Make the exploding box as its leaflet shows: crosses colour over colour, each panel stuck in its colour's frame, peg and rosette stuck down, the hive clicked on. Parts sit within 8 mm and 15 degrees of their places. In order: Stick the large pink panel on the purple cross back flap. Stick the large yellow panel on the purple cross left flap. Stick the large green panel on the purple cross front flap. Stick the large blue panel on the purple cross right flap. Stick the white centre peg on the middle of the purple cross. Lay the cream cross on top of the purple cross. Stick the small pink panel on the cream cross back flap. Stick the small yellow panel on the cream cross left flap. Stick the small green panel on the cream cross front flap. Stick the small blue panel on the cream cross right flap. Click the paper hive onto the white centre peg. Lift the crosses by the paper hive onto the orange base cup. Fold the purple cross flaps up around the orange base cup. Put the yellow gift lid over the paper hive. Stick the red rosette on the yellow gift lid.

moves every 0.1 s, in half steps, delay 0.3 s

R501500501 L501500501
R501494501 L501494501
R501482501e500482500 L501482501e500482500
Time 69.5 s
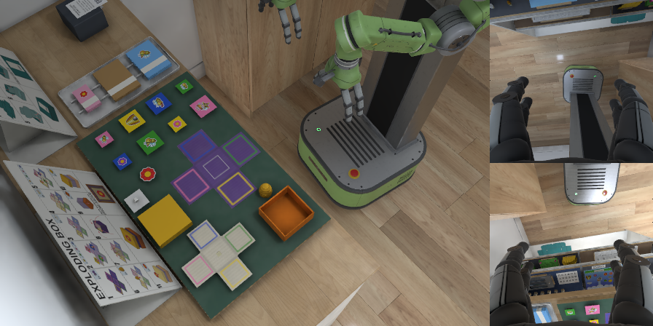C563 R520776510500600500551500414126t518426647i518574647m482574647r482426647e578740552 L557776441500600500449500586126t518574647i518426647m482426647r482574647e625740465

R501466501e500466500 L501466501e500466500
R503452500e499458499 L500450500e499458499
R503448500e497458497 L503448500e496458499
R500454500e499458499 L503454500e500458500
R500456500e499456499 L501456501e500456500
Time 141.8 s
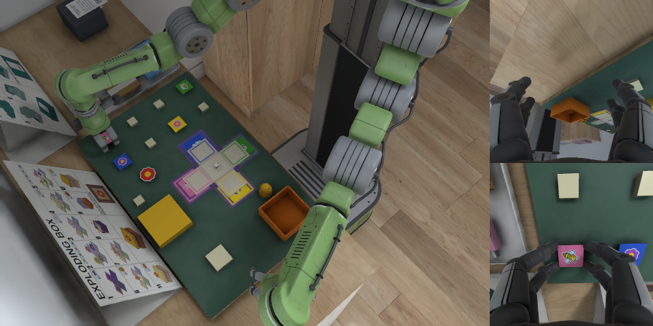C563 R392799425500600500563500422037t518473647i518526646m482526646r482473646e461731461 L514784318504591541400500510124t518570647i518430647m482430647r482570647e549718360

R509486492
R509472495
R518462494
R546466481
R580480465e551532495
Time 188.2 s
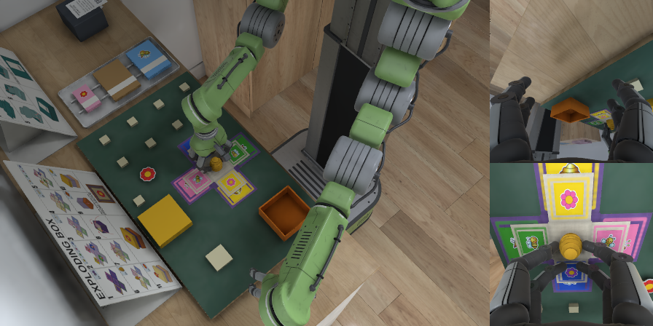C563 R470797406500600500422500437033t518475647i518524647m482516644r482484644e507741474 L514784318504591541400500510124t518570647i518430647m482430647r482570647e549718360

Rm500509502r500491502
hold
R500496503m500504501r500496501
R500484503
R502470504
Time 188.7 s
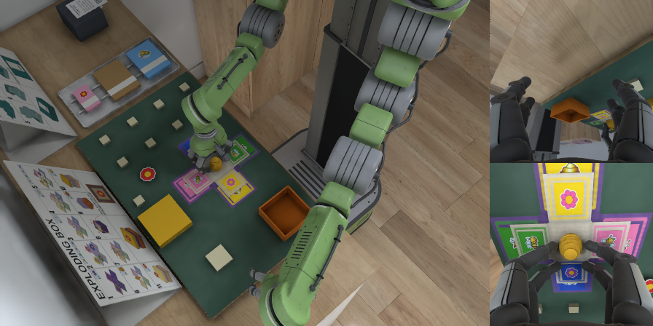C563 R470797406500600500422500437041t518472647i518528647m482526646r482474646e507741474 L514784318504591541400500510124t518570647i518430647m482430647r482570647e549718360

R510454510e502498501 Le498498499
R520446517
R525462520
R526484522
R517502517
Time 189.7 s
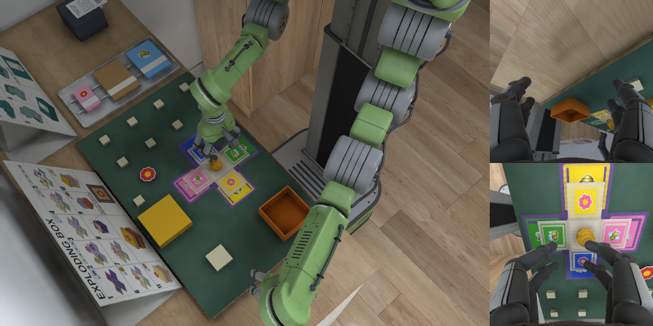C563 R475787410500600500422500437040t518472647i518528646m482528646r482472647e509739478 L515784318504591541400500510124t518570647i518430647m482430647r482570647e549718360

Ri500503502
Ri500504502
R501510506i500505503
Ri500506503
R502510504i500507503
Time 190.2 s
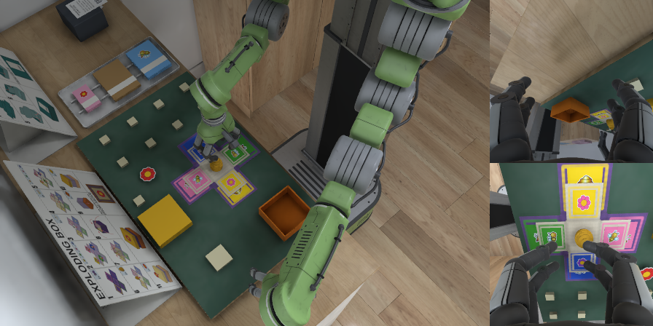C563 R475788410499600499422499437038t518472647i518525645m482528646r482472647e510739478 L515784318504591541400500510124t518570647i518430647m482430647r482570647e549718360

hold
R503508503t500498500i500510503m500503500r500497500
R503498503503492500500t500496500i500512503m500504500r500496500
R502490501503480500500t500497500i500513503
R500490497503456500500i500511502
R501494493501434498500i500499499
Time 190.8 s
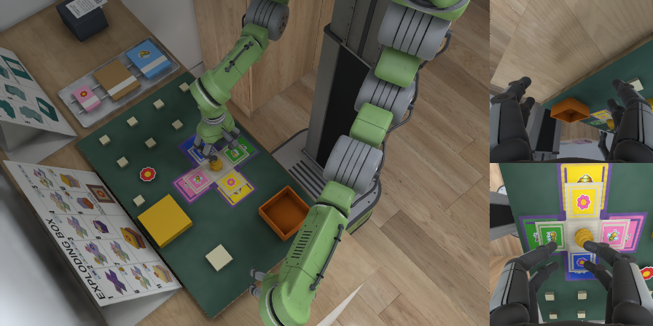C563 R475788410499600499423499437041t518471647i518527646m482529646r482471647e510739478 L515784318504591541401500510124t518570647i518430647m482430647r482570647e549718360

R504498493501424498500i500495498
R502498494500422500500i500494498
R502498494500420500500
R501498493500420500500
R499498492500422500500
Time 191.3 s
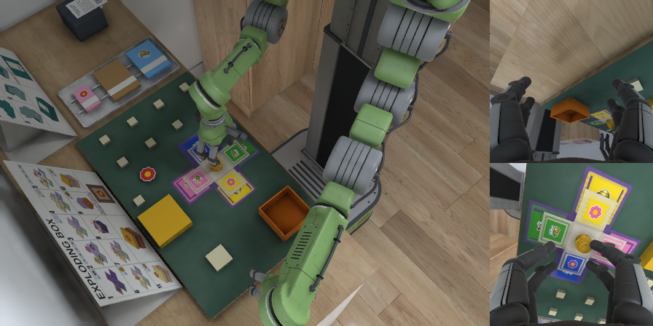C563 R475786408500600500463500407050t518468647i518535647m482532646r482468647e509740476 L514784318504591541400500510124t518570647i518430647m482430647r482570647e549718360

R501500493500422500500
R501500493500422500500
R501500493500422500500
R501498493500420500500
R501498493500420500500
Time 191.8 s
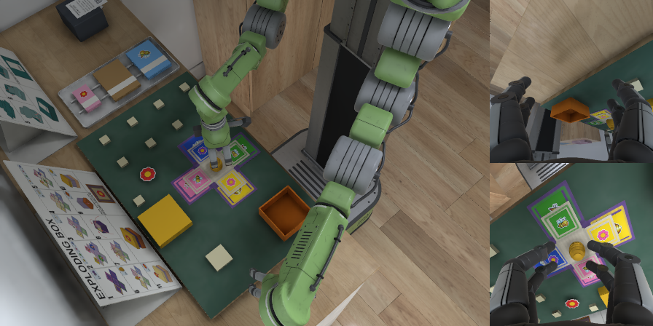C563 R476786406500600500534500406048t518468647i518532646m482532646r482468647e507743473 L514784318504591541400500510124t518570647i518430647m482430647r482570647e549718360

R501498493500422500500
R501498493500422500500
R501500493500420500500
R501500493500420500500
R502500494498422499500
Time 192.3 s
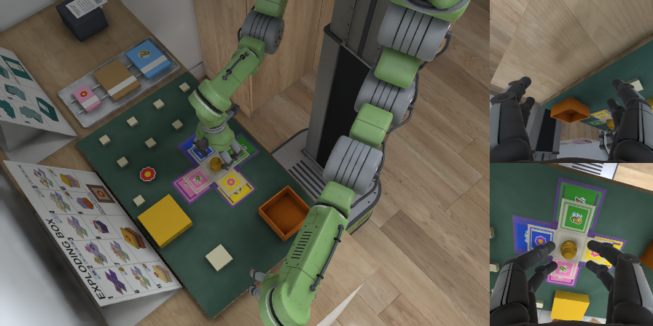C563 R476786403500600500588500452048t518468647i518532646m482532646r482468647e506745470 L514784318504591541400500510124t518570647i518430647m482430647r482570647e549718360

R502498494498422499500
R501498493500422500500
R501502493500422500500
R501520496499434502500e501506498
R501540498499448502500
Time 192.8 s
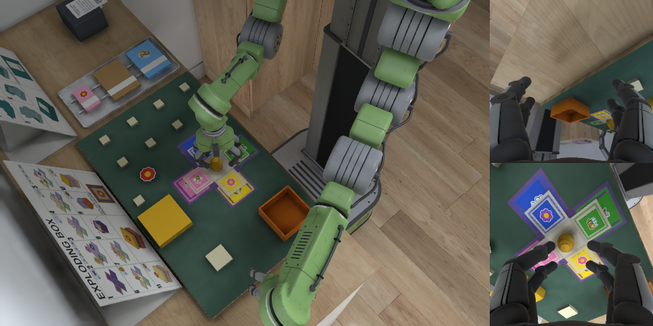C563 R476786401500600500598500522048t518468647i518532646m482532646r482468647e505747468 L514784318504591541400500510124t518570647i518430647m482430647r482570647e549718360

R502548501499470502500
R500544503t500503500i500497500m500497500r500503500
R500528503t500509500i500492500m500492500r500508500
R500510503497500500500t500505500i500495500m500495500r500505500
Rt500505499i500493499m500493499r500507499
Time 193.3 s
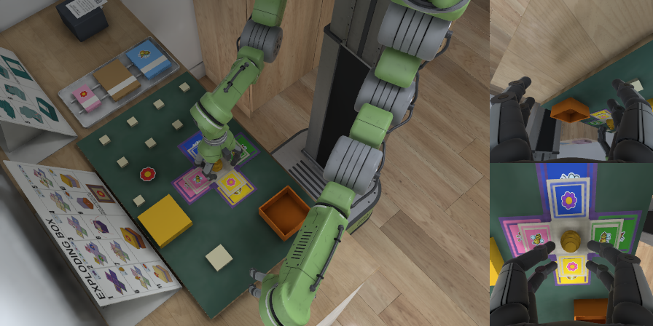C563 R476794399500600500578500563048t518468647i518532646m482532646r482468647e506750469 L515784318504591541400500510124t518570647i518430647m482430647r482570647e549718360

Rt500503500i500499500m500498500r500502500
Rt500505500i500496500m500496500r500505500
Ri500496500m500496500
Rt500499500i500496500m500497500
Rt500504499i500496499m500497499r500503499
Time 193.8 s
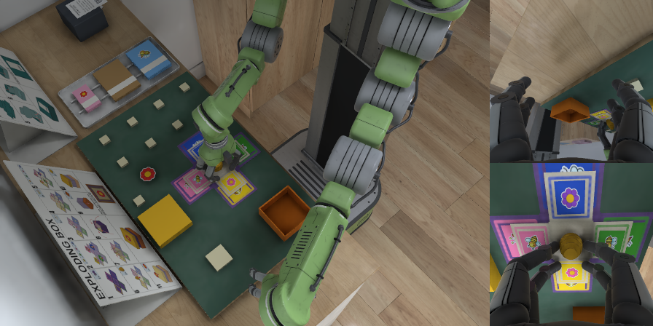C563 R476797399499600499577501563033t518476647i518525646m482524646r482476646e506750469 L515784318504591541400500510124t518570647i518430647m482430647r482570647e549718360

Rt500507498i500492498m500494498r500506498
Rr500506498
Rt500508498i500491498m500495499r500506499
hold
hold
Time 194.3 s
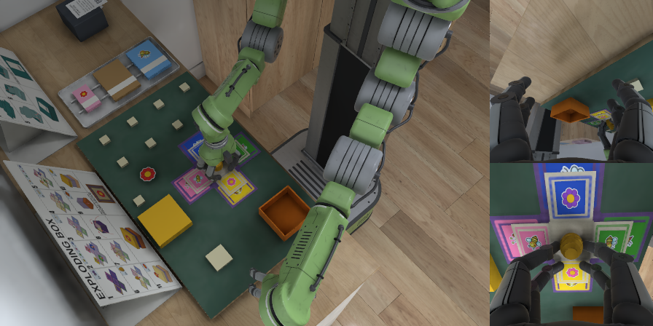C563 R476797399499600499577501563030t518478647i518524646m482518645r482482645e506750469 L515784318504591541400500510124t518570647i518430647m482430647r482570647e549718360

Rt500506498r500500499
Rt500505498i500493498m500501500r500498500
Rt500504499i500495499m500503501r500496501
hold
R500500503t500506498i500492498m500499500r500501500
Rt500507497i500491497
Rt500507498
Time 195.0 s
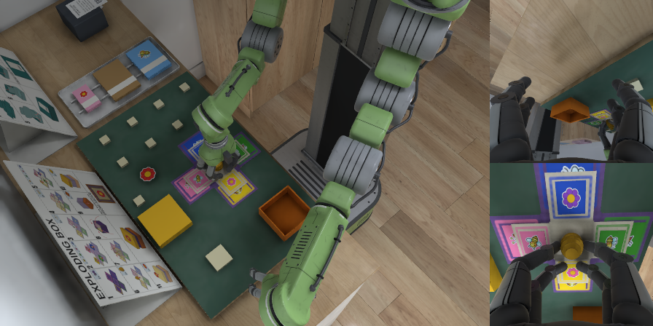C563 R476797399499600499577501563030t518478647i518524647m482516645r482484645e506750469 L515784318504591541400500510124t518570647i518430647m482430647r482570647e549718360

hold
R500496503i500491498
R500490503
R500472503
R503456503
R516444490t500505498i500493498m500501500r500499500
R533442475m500502500r500498500
R554460459t500504499
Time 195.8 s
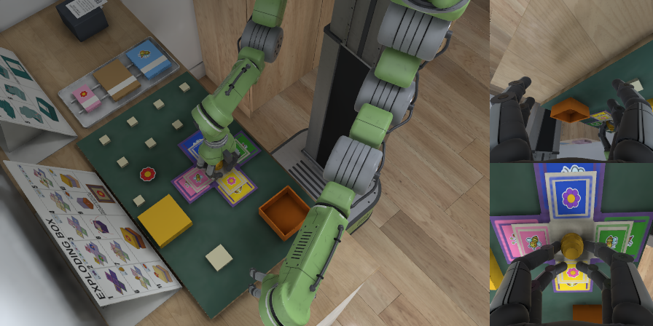C563 R476793399499600499578501563029t518479647i518524647m482515645r482485645e506749469 L514784318504591541401500510124t518570647i518430647m482430647r482570647e549718360

R568486449t500506499i500492498m500500499r500501500
R571498445i500491498m500498500
R573500443t500507498m500498500
R573500446
R573498446t500505498i500493498m500501500r500499500
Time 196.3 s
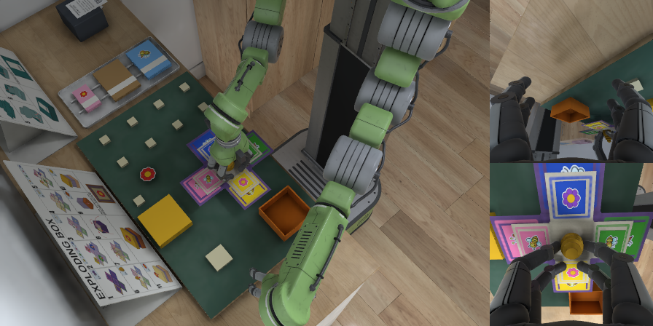C563 R488784389499600499578501563029t518479647i518524646m482516644r482484645e508744460 L515784318504591541401500510124t518570647i518430647m482430647r482570647e549718360

R572498448500498500500t500503499i500494499m500503501r500497501
R573498446i500495499m500504501r500496501
R571498445
R570498446500500497500t500505499i500493498m500501500r500500499
R558498457t500506498i500491497m500498499r500502499
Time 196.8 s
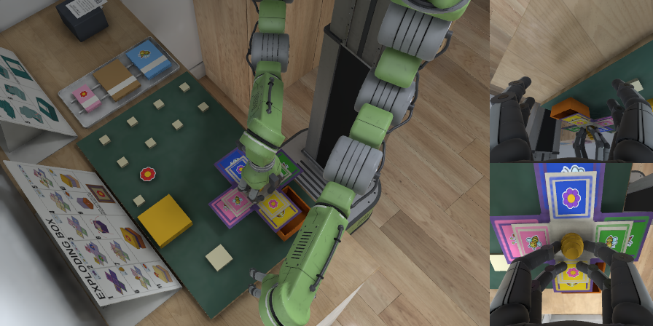C563 R507784374499600500577501564030t518479647i518524647m482516645r482484645e513739448 L514784318504591541401500510124t518570647i518430647m482430647r482570647e549718360

R543498470i500490497m500496499r500504499
R523498485
hold
hold
Ri500492498m500501500r500499500
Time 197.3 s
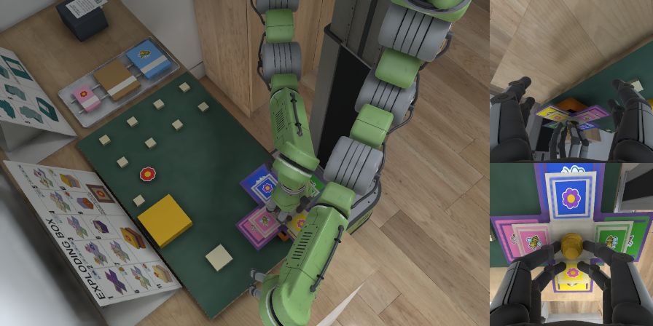C563 R522785362500600501577500564029t518479647i518524646m482515645r482485644e518734438 L515784317504591541400500510124t518570647i518430647m482430647r482570647e549718360

Rt500505498i500493498
Rt500505499m500502501r500497501
R500500503r500498501
R500504500t500506498i500491498m500499500r500501500
R500508500
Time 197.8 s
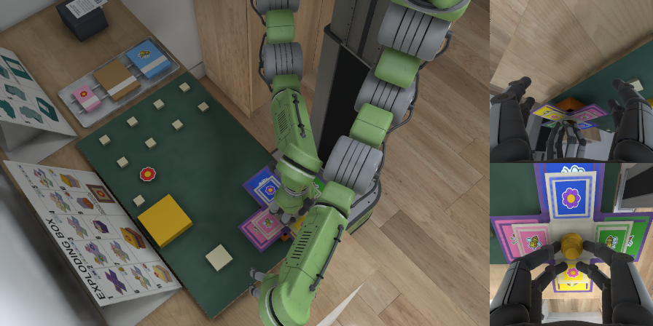C563 R522785362500600500577500564029t518479647i518524646m482515644r482485644e518735438 L514784318504591541401500510124t518570647i518430647m482430647r482570647e549718360

R499510502t500505498i500493498m500500499r500501500
R500508503t500502499i500496499m500501500r500499500
Rt500500501i500499500
Rt500499500i500501500m500502501r500498500
Rt500499500i500502500m500502501r500497500
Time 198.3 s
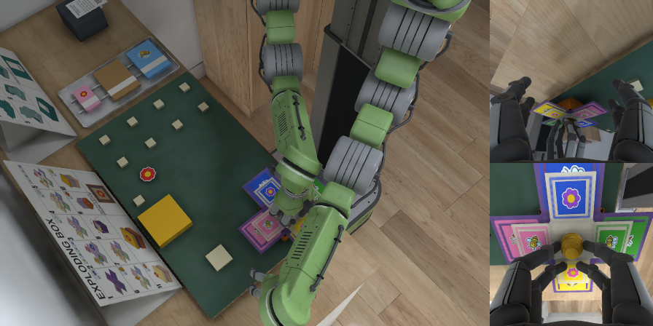C563 R522787361500600500577500564030t518479647i518524647m482515644r482485645e518735438 L514784318504591541400500510124t518570647i518430647m482430647r482570647e549718360

Rt500498500i500502500m500503501
Rt500497500i500503500m500504500r500496500
Rt500492500i500508500m500511501r500489501
Rt500491500i500509500m500513501r500487502
Ri500505500m500512501r500489502
Ri500501500r500493501
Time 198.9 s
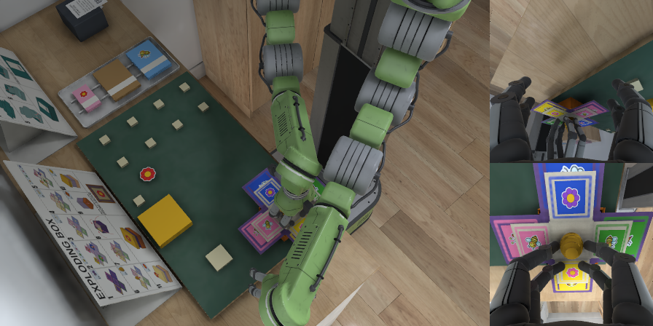C563 R522787361500600500577500564039t518473647i518528647m482521646r482479645e518735438 L514784318504591541400500510124t518570647i518430647m482430647r482570647e549718360

hold
hold
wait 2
R494490511t500495499i500505500m500506500r500495500
R486482520t500490499i500511500m500511500r500489500
R473484532t500485500i500516500m500516500r500484500
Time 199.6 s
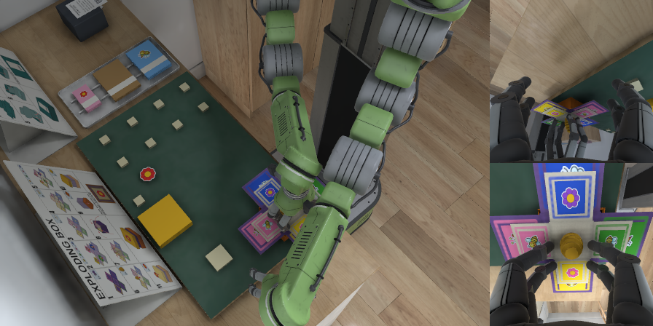C563 R522787361500600500577500564050t518467647i518533647m482532647r482467647e518735438 L514784318504591541400500510124t518570647i518430647m482430647r482570647e549718360

R466494545t500483500i500518500m500518500r500482500
R464500553498502499500t500482500i500518500m500518500r500482500
R469502557497508497500t500483500i500518500m500518500r500482500
R479502560493518496500t500485500i500516500m500517500r500483500
R492504563488528493500i500511499r500489499
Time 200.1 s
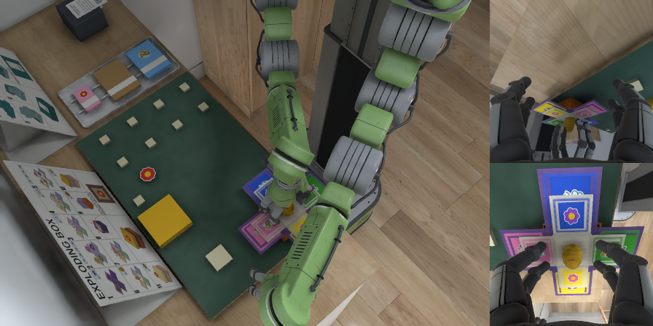C563 R516785368500600500577500564086t518449647i518551647m482551647r482449647e515738446 L514784318504591541400500510124t518570647i518430647m482430647r482570647e549718360

R508506563483538489500t500495499
R519508562479546488500t500498500 L502498507
R526508560478548489500t500499500 L503502518
R530508561475550492500 L504506529
R530508561475550495500 L505510541
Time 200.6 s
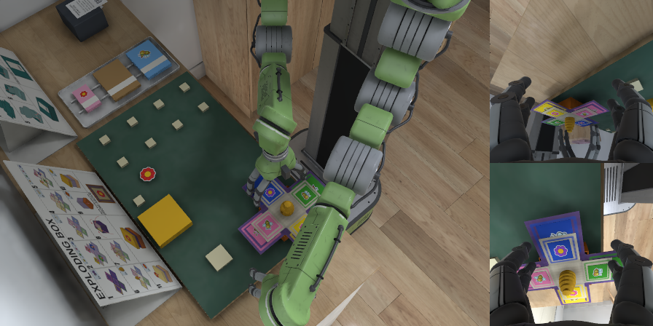C563 R514786384505599487590501543123t518430646i518570647m482570647r482430647e514746469 L514784318504591541400500510124t518570647i518430647m482430647r482570647e549718360

R529508560475548495500 L506510546
R522504549478538498500 L506510543
R515504535484526500500 L505508535
R509502518492514501500 L503506521500498500500
hold
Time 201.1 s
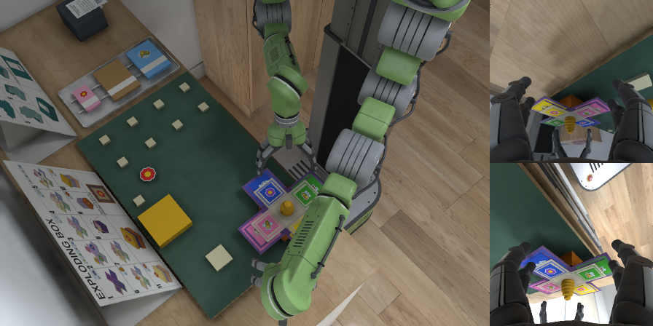C563 R521788398500593464600500500125t518430647i518570646m482571647r482430646e513749496 L516787326504591541401500510124t518570647i518430647m482430647r482570647e552722368

R502500501
hold
R500504503 L502500501
R500520503 L502518504
R500538503 L500538503
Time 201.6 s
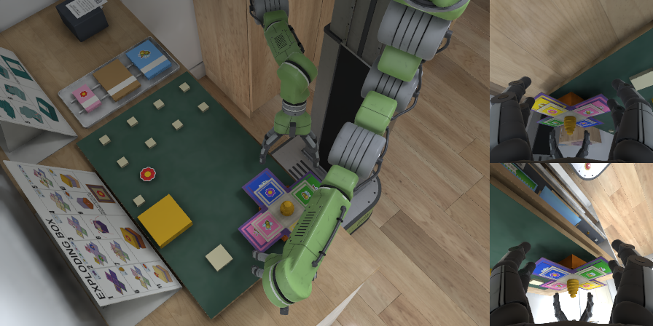C563 R523788401496591459600501491125t518430647i518570646m482571647r482430646e512749500 L516788329504591541400500509124t518570647i518430647m482430647r482570647e553724371

R499544502 L502544501
R500538500 L502536501
R500524497 L502522504
R502508494 L502508510
R501500493 L503500513
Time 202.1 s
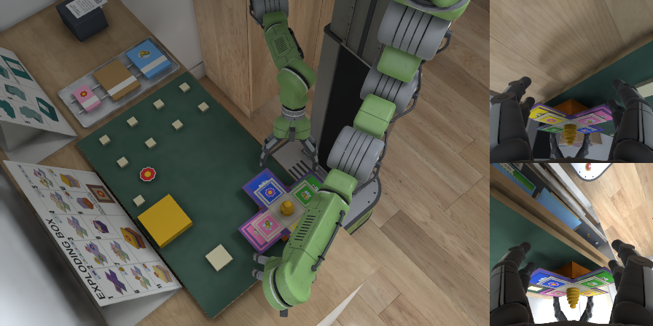C563 R522795401496591459600501491125t518430647i518570646m482571647r482430646e512750502 L516795329504591541400500509124t518570647i518430647m482430647r482570647e552728370

R501498493 L501496514
R501490496 L501490511
R500482497 L501484508
R500480497 L501480506
R500480497 L499478507
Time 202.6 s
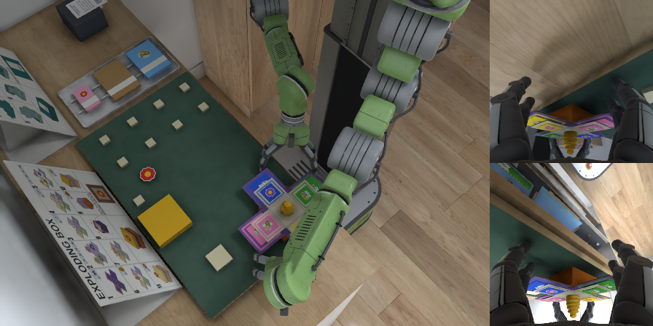C563 R522798399496591459600501491125t518430647i518570646m482571647r482430646e512751499 L517797332504591541400500509124t518570647i518430647m482430647r482570647e553729372

R501478496m500499500 L501478508
R499480494 L502480510
R499482492 L503482513
R499482489m500498500r500501501 L502484517m500501500r500499500
R500482484 L502484520r500498500
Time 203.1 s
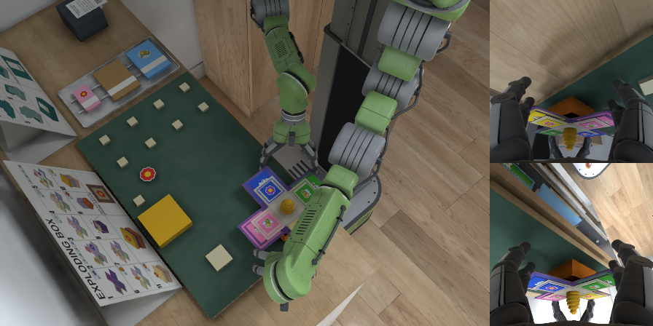C563 R522792398496591459600501491125t518430647i518570646m482571647r482429646e513750498 L517792332504591540400500509124t518570647i518430647m482429647r482571647e554727373

R500482482501500498500m500496501r500503502 L502484523500500500500m500503501r500497501
R499478479m500496501r500504502e502500481 L502480525497500500500r500497501e508486522
R498474475503500500500e506504461 L501478530m500503501r500497501e510480526
R499474470r500503501e504506470 L503476534497500500500r500496501e510478529
R497476466503500500500m500497501e508500450 L504478537m500502500
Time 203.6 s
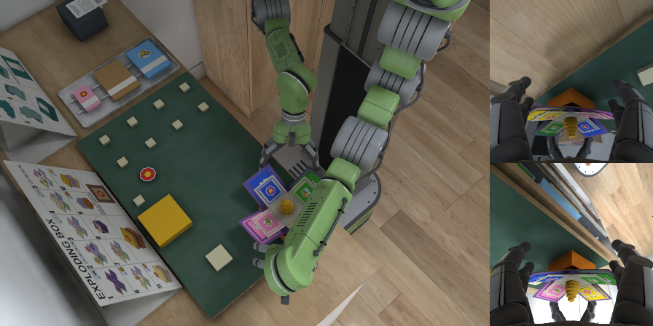C563 R522788394496592460600500491125t518430647i518570646m482571646r482428646e514750493 L517788336503592540400500509124t518570647i518430647m482429646r482572646e556725377

R496476463506500499500r500502500 L504478539497500500500
R496480463 L504480542496500499500
R498482462503502500500m500499501 L504482542
R498486467r500500499 L504486537
R500498503m500500501r500499499 L500498503m500499500
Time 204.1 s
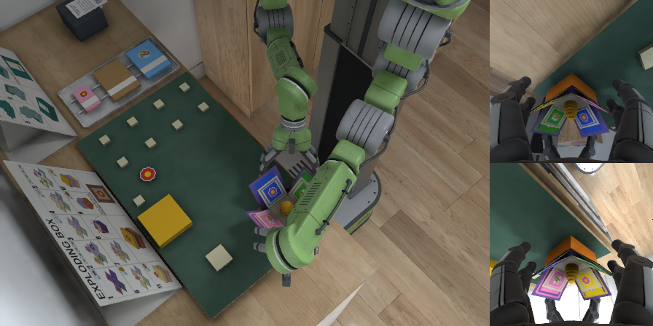C563 R521782386497593462600500492124t518430647i518570646m482569647r482432647e515749480 L518782345503593537400500509124t518570647i518430647m482432647r482569647e560721386

R503512541497500500500 L496512463503502500500r500500501
R504524561r500499500 L496524442506500499500
R505528566494500501500t500503500i500497500m500501500r500502500 L495526437t500497500i500502500m500503500r500499500
R506526572494500501500t500506501i500491502m500492502r500510502 L495524431503500500500t500496501i500505501m500506502r500494501
R507520573t500515503i500478504m500478504r500524504 L495518431t500488503i500518504m500518504r500482504
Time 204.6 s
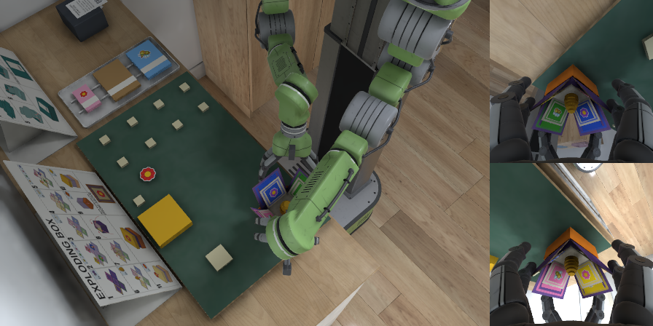C563 R521782386496593462600500491124t518430647i518570646m482570647r482431646e515750484 L518782344504593538400500509124t518570647i518430647m482430646r482569647e558721383

R506512549497500500500t500523503i500465503m500464503r500535502 L497508456500500500500t500479503i500531504m500531503r500469503
Rt500496498i500506498m500505497r500492498 L500502484t500502498i500497498m500496498r500504498
Rt500488497m500517496r500481497 L503498500499500502500t500509497
Rt500489497i500514496m500514496r500485497 L502498501t500510497i500488496m500489496r500511496
Rt500503499i500502498m500502498r500498498 Lt500497499i500499498m500499498r500501498
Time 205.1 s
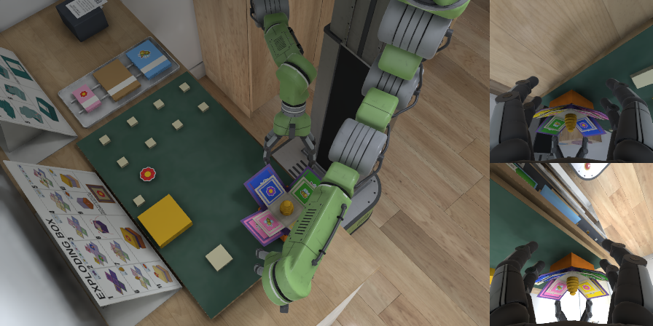C563 R523787401496591459600500491079t518449650i518544650m482545651r482457650e512750500 L516787330505591541400501509086t518554650i518452651m482453650r482548651e552720370

Rm500498499 Lt500494500m500503499
Ri500499500m500499500r500501500 Li500502500m500501500r500499500
Rm500499500
hold
hold
R499492492 L500490518
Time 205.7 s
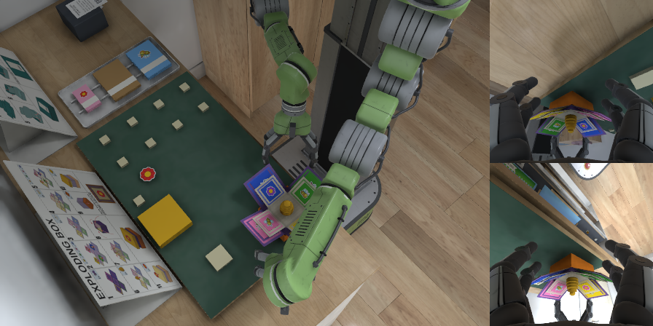C563 R523787400496591459600500491103t518441647i518559647m482559647r482441647e512750500 L516787330504591541400500509103t518559647i518440647m482441646r482560647e553721370

R498486477501500498500 L499484533
R497482472503500500500 L501482537497502500500
R497484472 L503484534
R497486472503500500500 L503486534497500500500
R497488469 L502490535
R497492466503500500500 L504492539
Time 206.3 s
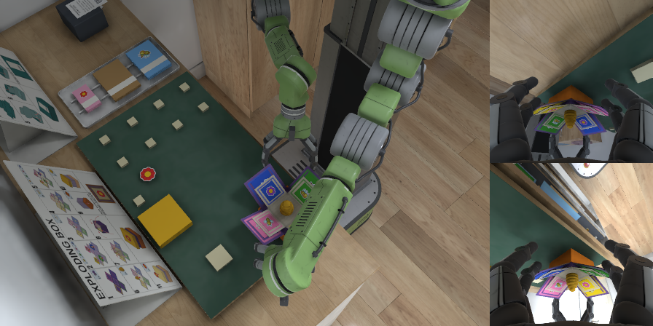C563 R522785396496592460600500491103t518441647i518559647m482559647r482441647e514750493 L516784335504592539400500510102t518559647i518441647m482441647r482559647e555720377

R498494462 L506496543498500499500
R493496461502498501500m500500499 L508498543497496500500r500499500
R491498461503494500500r500500499 L511498543497492500500
R488498467503490500500 L515500538497490500500
R487500471503488500500 L513502534497490500500
